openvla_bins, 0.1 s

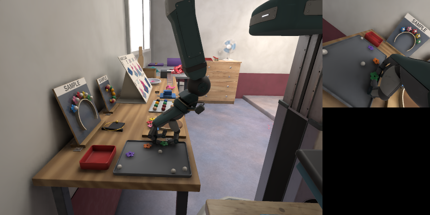R 9 131 604, 0 98 20, -100 -1 3, 11, tips 17 27 106, 18 63 107, 6 43 71. Base. Camera 327, 1 -94 -34

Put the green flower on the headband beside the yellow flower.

128 128 128 128 128 128 27 128 128 128 128 128 128 128 128 128 128 128 128
